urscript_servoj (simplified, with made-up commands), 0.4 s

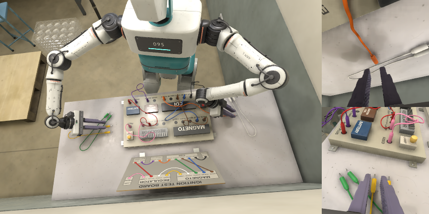R joints 76 55 -99 59 -41 85 65, 461 -307 47, -22 69 -69, 95 30 0, 22. L joints 101 46 -141 132 -116 100 -1, 292 409 48, 1 73 -68, -100 2 0, 21. Torso joints 338. Base. Camera 666 150 1017, -34 -14 -93, -16 98 -9
right: servoj([1.3279, 0.9601, -1.7232, 1.0246, -0.7192, 1.4881, 1.1364])
right: rq_move(211)
left: servoj([1.7691, 0.8036, -2.4666, 2.2956, -2.0233, 1.7534, -0.0100])
left: rq_move(213)
set_torso([0.338])
set_base([0.000, 0.000, 0.0000])

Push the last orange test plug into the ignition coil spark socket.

right: servoj([1.3273, 0.9594, -1.7230, 1.0235, -0.7186, 1.4887, 1.1359])
left: servoj([1.7521, 0.7992, -2.4668, 2.2842, -2.0326, 1.7436, -0.0035])
set_base([0.000, 0.000, 0.0002])
